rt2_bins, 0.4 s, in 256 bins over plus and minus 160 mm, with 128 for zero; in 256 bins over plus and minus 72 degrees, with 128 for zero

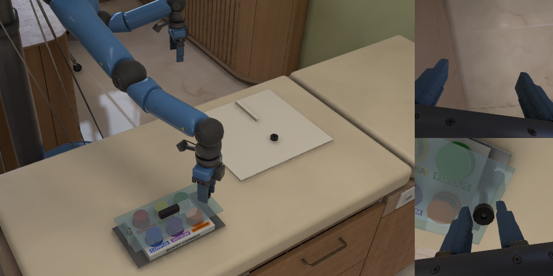R 386 -786 859, 0 0 -100, 68 73 0, 35. L 529 67 816, 0 0 -100, 0 100 0, 94. Base. Camera 30 -1774 1925, 26 73 -63, 95 -30 4

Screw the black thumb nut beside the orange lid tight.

0 128 128 129 128 128 219 160 128 128 128 128 128 128 0 128 128 128
